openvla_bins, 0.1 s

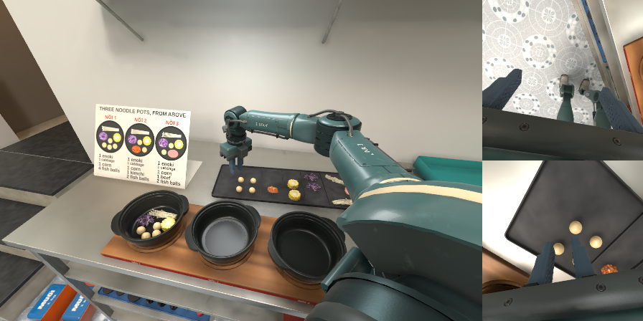R -18 33 725, -1 81 59, 75 -38 54, 24. L -499 159 268, 0 82 57, 79 -35 51, 110. Base. Head -38 35. Camera 525, 0 -82 -57

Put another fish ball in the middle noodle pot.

133 127 132 128 130 130 56 128 128 128 128 128 128 255 128 128 128 128 128
